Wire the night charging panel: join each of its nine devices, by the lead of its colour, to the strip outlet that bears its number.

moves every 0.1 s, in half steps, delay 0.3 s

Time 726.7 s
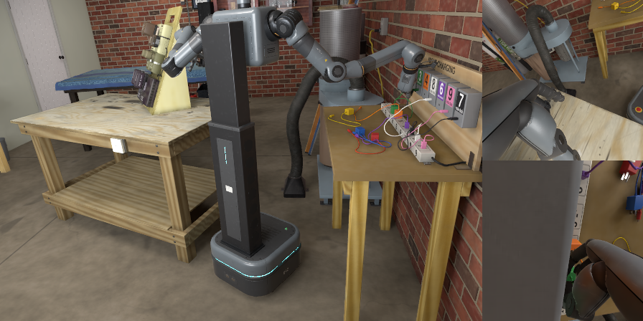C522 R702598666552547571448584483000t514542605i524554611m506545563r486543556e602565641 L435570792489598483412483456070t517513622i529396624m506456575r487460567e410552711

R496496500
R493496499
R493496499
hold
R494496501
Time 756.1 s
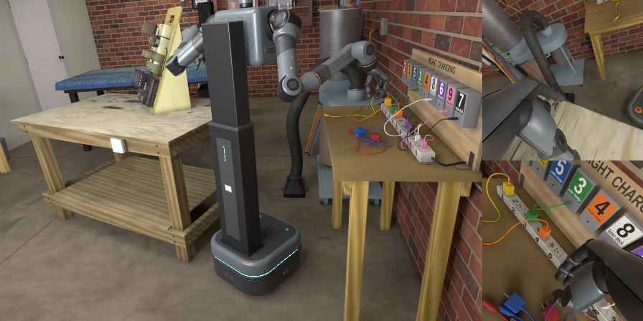C522 R643592631484599506598514516015t517531624i525563625m506563625r487541567e545571601 L446570797488598484409482462070t517513622i529396624m506456575r487460567e414552719

R503500521500496500500 L503500501 B501500486
R504500522500494500500 L503500501500502500500 B501500486
R506500526500494500500 L503500501 B501500486
R507500528500494500500 L503500501 B501500485
R506500526500494500500 L503500501 B502500484
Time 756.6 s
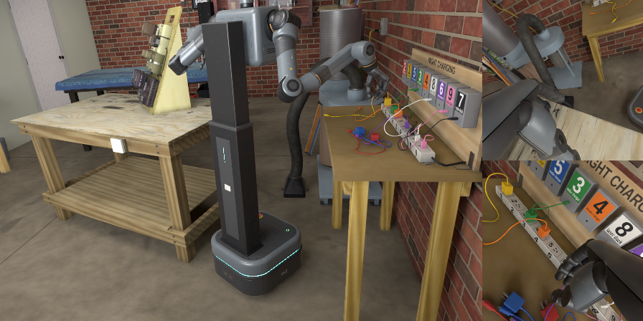C522 R643592631485599507598514515015t517531624i525563625m506563625r487541567e545572601 L452570800487598484407482466070t517513622i529396624m506456575r487460567e416552723

R506500526500494500500 L504500500 B502500483
R508500530500494500500 B501500483
R507500532500494500500 L503500501 B501500482
R506500530500494500500 B502500482
R507500532500494500500 L503500501 B502500481
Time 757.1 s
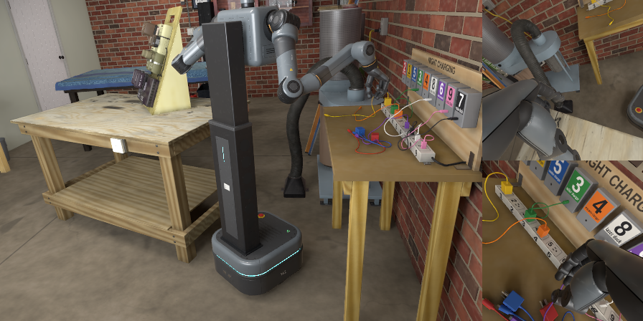C522 R643592630485599507598514515015t517531624i525563625m506563625r487541567e546572599 L461570803486598485405482473070t517513622i529396624m506456575r487460567e420552729

R508500534500492500500 L504500500500502500500 B501500481
R508500536500492500500 L504498500 B501500480
R508500536500492500500 B502500479
R508500536502492499500 L503500501 B502500479
R509500538502492499500 B502500479
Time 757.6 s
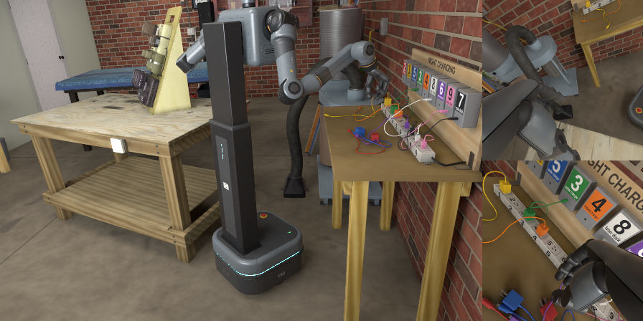C522 R642592630485599507598514514015t517531624i525563625m506563625r487541567e546573598 L472570806485598486404482480070t517513622i529396624m506456575r487460567e424552735

R509500538500492500500 B502500479
R508498540500492500500 B502500478
R508500540500492500500 L502500499 B502500477
R508500540500492500500 B502500477
R510500539500490500500 L503500501 B502500477
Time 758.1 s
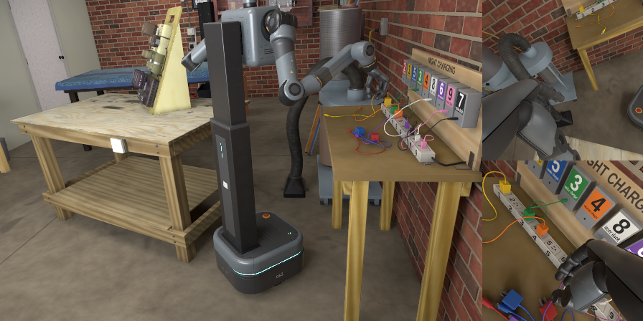C522 R642592629485599507598514514015t517531624i525563625m506563625r487541567e546574597 L484570809484598488402482488070t517513622i529396624m506456575r487460567e431552742

R510500544500490500500 B502500477
R510500544500490500500 B502500476
R509500542500492500500 L502498499500502500500 B502500476
R509500542500492500500 B502500475
R511500546502490499500 L502500499 B502500475
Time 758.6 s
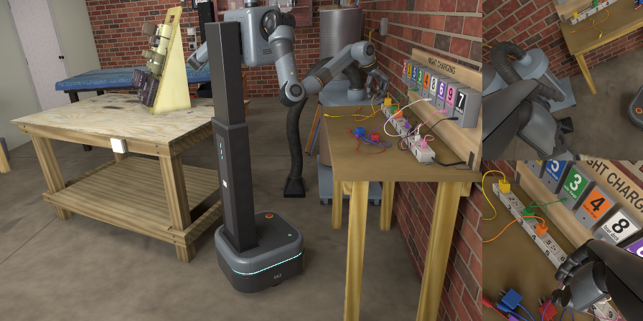C522 R642592629485599507598514514015t517531624i525563625m506563625r487541567e547575596 L498570811483598489402482497070t517513622i529396624m506456575r487460567e438552749

R511500546502490499500 B502500475
R511500546500490500500 B502500475
R511500546500490500500 B502500475
R511498546500490500500 B502500475
R512498548500490500500 B502500475
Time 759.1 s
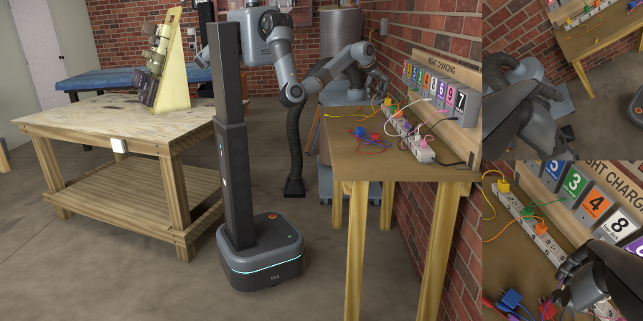C522 R642592628485599507598514513015t517531624i525563625m506563625r487541567e547576595 L513570811482598491402482508070t517513622i529396624m506456575r487460567e449552757

R512500548500490500500 B502500475
R509500547502490499500 B502500475
R509500547502490499500 B502500474
R511500546500490500500 L502500499 B502500474
R512500548500490500500 B502500474
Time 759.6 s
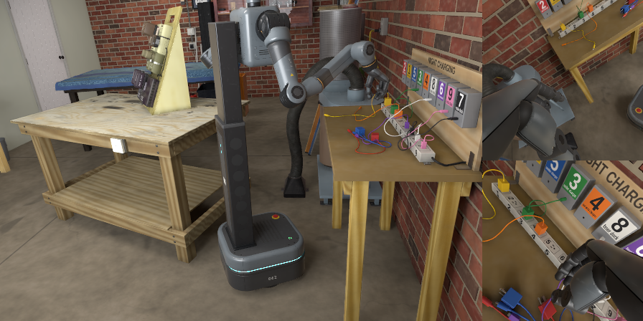C522 R642592628485599507598514513015t517531624i525563625m506563625r487541567e547576594 L526570810481598493403482516070t517513622i529396624m506456575r487460567e456552761

R512500548500490500500 L500498500 B502500475
R512500548500490500500 B502500475
R510500548502490499500 B502500475
R510500548502490499500e523498507 B502500475
R511500546500490500500 B502500475
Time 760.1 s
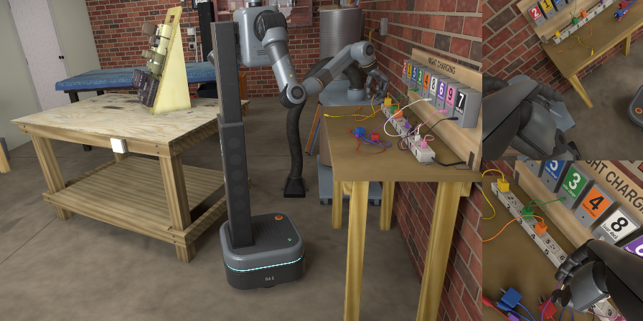C522 R642592628485599507598514513015t517531624i525563625m506563625r487541567e547576594 L540570807480598495405482525070t517513622i529396624m506456575r487460567e466552766

R511500546500490500500 B502500475
R511500546500490500500 B502500475
R511500546500490500500 B502500475
R511500546500490500500 B502500476
R511498546502490499500 L498500501 B502500476
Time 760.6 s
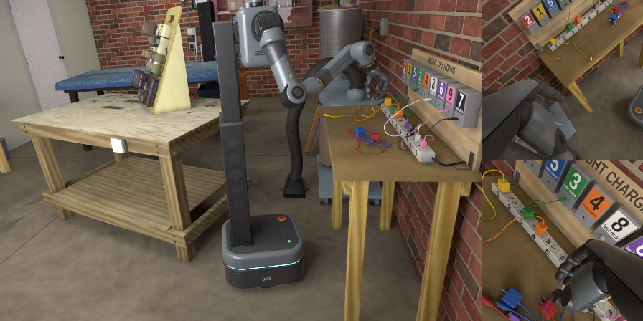C522 R641592628485599507598514513015t517531624i525563625m506563625r487541567e547576593 L555570803480598497408482535070t517513622i529396624m506456575r487460567e478552770

R511498546502490499500 B502500476
R511500546500490500500 B502500476
R510502544500490500500 L498500501 B502500477
R510500544500492500500 B502500478
R510500544500492500500 L498500501 B502500478
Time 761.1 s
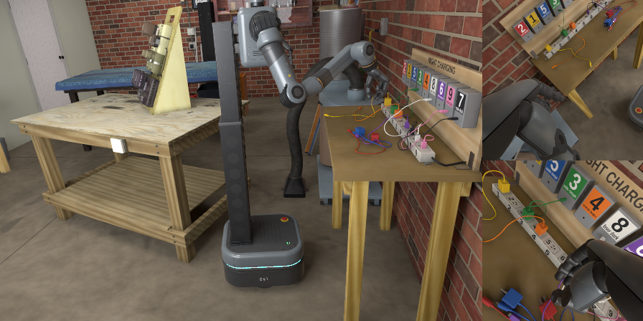C522 R642592628485599507598514513015t517531624i525563625m506563625r487541567e547575593 L568570799480598499412482543070t517513622i529396624m506456575r487460567e488552772

R509498542500490500500 L497500499500498500500 B502500478
R508500540500490500500 B502500478
R510500539500492500500 L498500501 B502500479
R510500539502492499500 B502500479
R510498539502492499500 L498500501 B501500480
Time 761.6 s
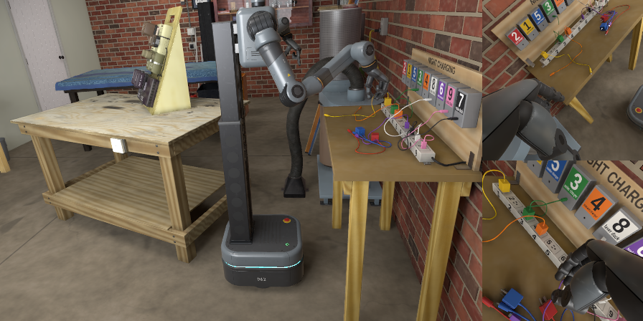C522 R642592629485599507598514514015t517531624i525563625m506563625r487541567e547575594 L578570794480598500415482550070t517513622i529396624m506456575r487460567e495552773

R508500539500492500500 B501500480
R508498539500492500500 B502500481
R508500536500492500500 L496500502 B502500481
R510502535500492500500 B501500481
R510500535499492498500 B501500482
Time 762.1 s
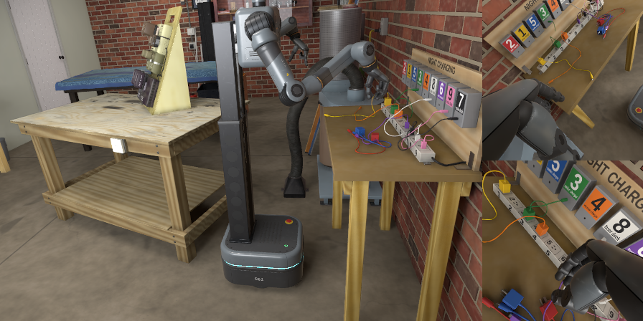C522 R642592629485599507598514514015t517531624i525563625m506563625r487541567e547574595 L588570788480598502419482556070t517513622i529396624m506456575r487460567e505552774

R506500535500492500500 L496500502 B502500483
R506498535502494499500 L496500502500498500500 B502500484
R509498533500494500500 L496500502 B501500484
R508500530500494500500 B501500484
R505500529500494500500 B501500485
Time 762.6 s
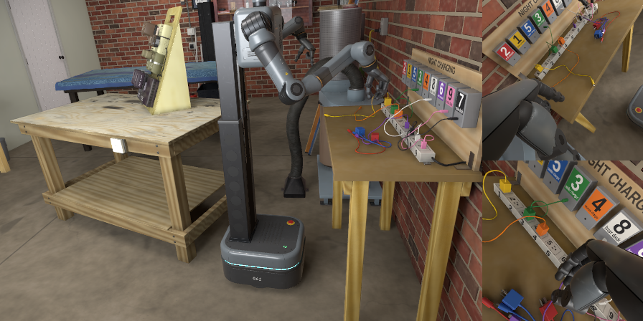C522 R642592630485599507598514514015t517531624i525563625m506563625r487541567e546573595 L596570782480598503423482562070t517513622i529396624m506456575r487460567e512552774

R507500528500494500500 L496498502 B501500486
R507500528500492500500 B501500487
R506500526 L497500504 B501500488
R505500524500496500500 B501500488
R505500524500494500500 L496500502500498500500 B501500489
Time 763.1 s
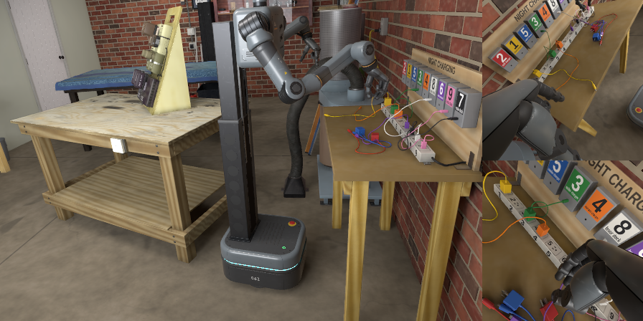C522 R642592630484599507598514514015t517531624i525563625m506563625r487541567e546572596 L602570778480598504426482565070t517513622i529396624m506456575r487460567e518552773

R504500522 B501500489
R505498520502496499500 L498500501 B501500490
R505498520502496499500 L499500503 B501500490
R504500518500496500500 L497500504 B501500492
R504500518500496500500 B501500493
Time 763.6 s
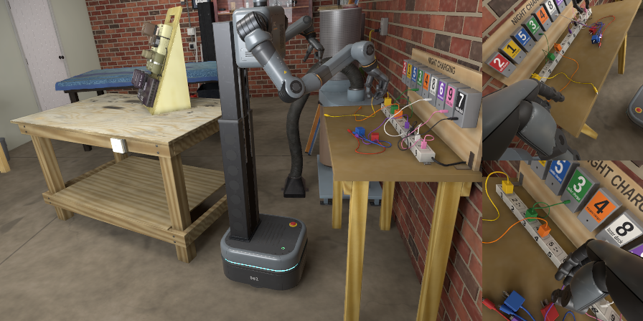C522 R642592631484599506598515515015t517531624i525563625m506563625r487541567e546571597 L606570774480598505428482568070t517513622i529396624m506456575r487460567e521552772

R504500518499496498500 L496500502 B500500493
R502500514499496498500 L496500502500498500500 B500500493
R501500511 L496498502 B501500494
R503500510500498500500 L496498502 B501500496
R505500511501498502500 L499500503 B500500497
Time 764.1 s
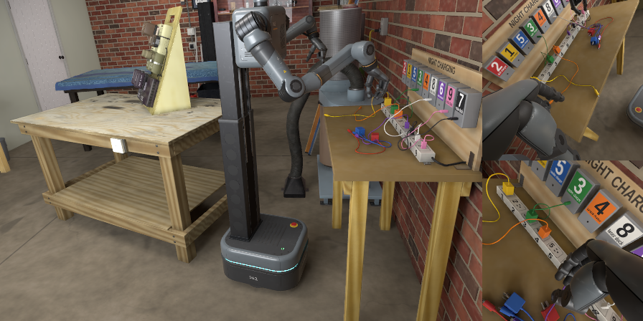C522 R643592632485599506598514516015t517531624i525563625m506563625r487541567e546570597 L609570772480598505431482570070t517513622i529396624m506456575r487460567e524552772

R503500510501498502500 L499500503 B500500497
R501500506500498500500 L497500504
R500498504 L496500502 B500500498
R500498504 L496500502500498500500
R500500504
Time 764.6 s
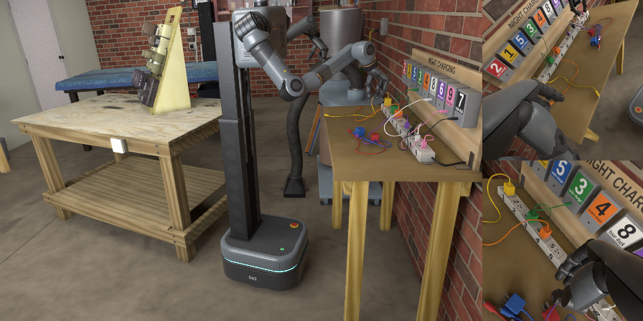C522 R643592633484599507598514516015t517531624i525563625m506563625r487541567e546570598 L610570771480598505431482570070t517513622i529396624m506456575r487460567e525552771

R502500504500498500500 L496500502
R502500504
hold
hold
hold
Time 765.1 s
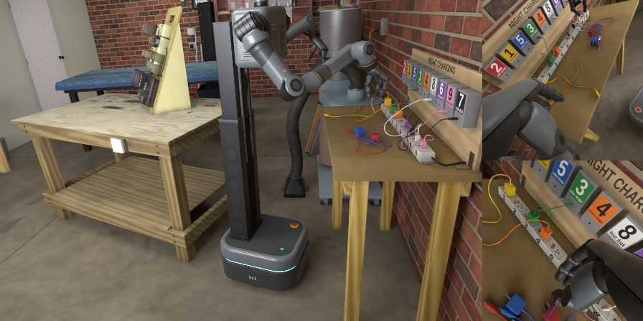C522 R643592633485599506598514517015t517531624i525563625m506563625r487541567e547570598 L610570771480598505431482570070t517513622i529396624m506456575r487460567e525552771

Rt500499500i500501500
Rt500493501i501509502m500495497
Rt500479502i502523503m500484482
Rt500465500i503535500m500480465
Rt500463497i503533496m500488462
Ri502521496m500496472
Rm500499486
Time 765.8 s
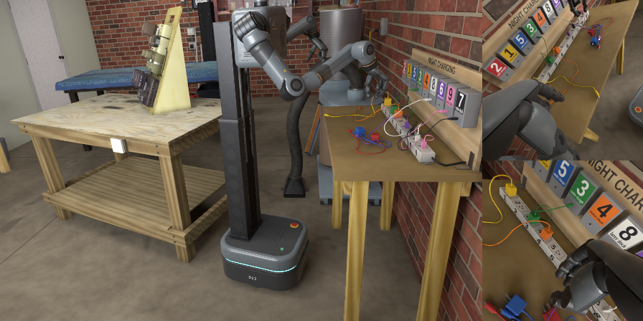C522 R643592634485599506597514517029t517519625i526578628m506552614r487541567e547570598 L610570771480598505431482570070t517513622i529396624m506456575r487460567e525552771

Rm500499494
Rm500500495
Rm500501496
R498500496t500510502i499496501
R497504493502498499500t500515501i499491501e496500487
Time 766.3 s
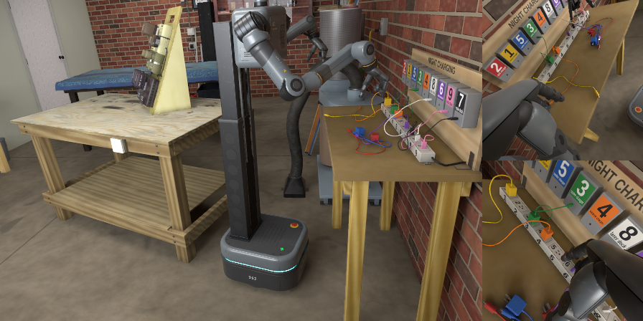C522 R643592634485599506597514517070t517488622i529605624m506543578r487541567e547570598 L610570771480598505431482570070t517513622i529396624m506456575r487460567e525552771

R491510486504496500500t500517497i499489501e490498474
R483518475504494500500t500512493i499487498e481500465
R476526465507492501500t500512486i499488493e470506466
R471534454512488501500t500511487i499488487
R465538446513486500500t500511491i499489486
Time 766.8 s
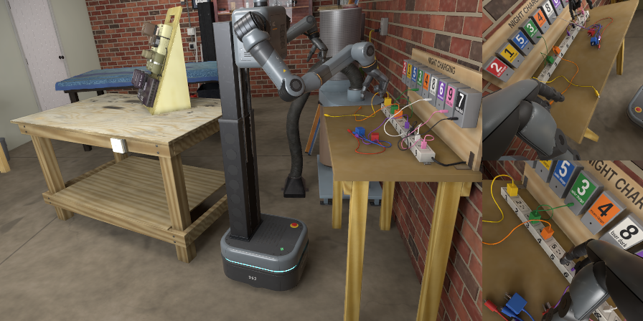C522 R642593632485599507597514519052t517502623i528596625m506544575r487541567e546569595 L610570771480598505431482570070t517513622i529396624m506456575r487460567e525552771

R463542442513484500500t500511496i499490490
R461546439514482502500t500510499i499489496
R461548439516484501500t500504500i499490499
R462548440514484502500i499495500
R465548446512486501500i499496500
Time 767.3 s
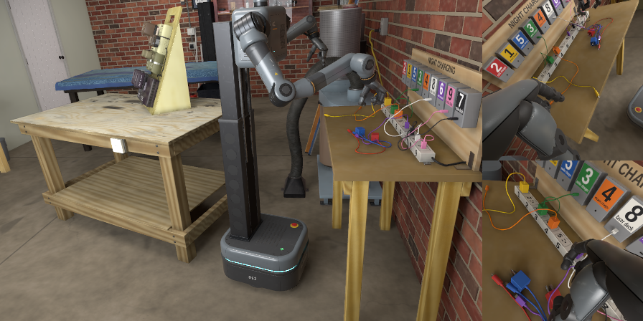C522 R634602620483597515594511531024t517519608i527577610m506544575r487541567e535572586 L610570771480598505431482570070t517513622i529396624m506456575r487460567e525552771

R472548451512488501500
R479548461509490500500t501502500
R483546470505492502500t501500500
R490540480503496501500t501506498i500494498m500500499r500500499
R496530487502498499500t500503500i500499500m500500501r500499500
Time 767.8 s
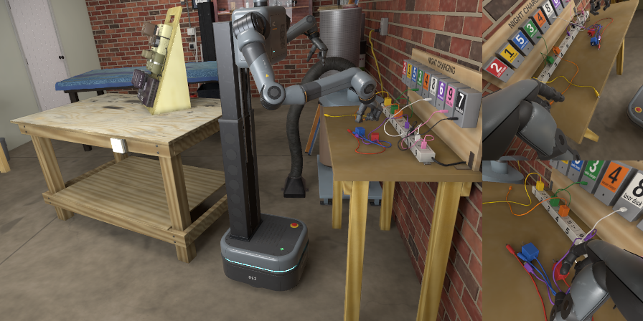C522 R625615605480595525589507546015t517523608i526567609m506544575r487541567e525572580 L610570771480598505431482570070t517513622i529396624m506456575r487460567e525552771

R497522495t500505498i500496498m500500499r500500499
R498514496t499500501i500503501m500500501r500500501
hold
Rt500498501
hold
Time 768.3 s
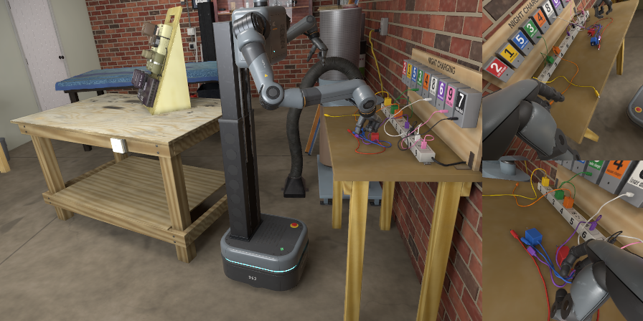C522 R622625600479594527587505550008t518528607i525563608m506544574r487540566e525572580 L610570771480598505431482570070t517513622i529396624m506456575r487460567e525552771

hold
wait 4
R501506502
R504512503
R510522506500502500500
R512530507500504500500
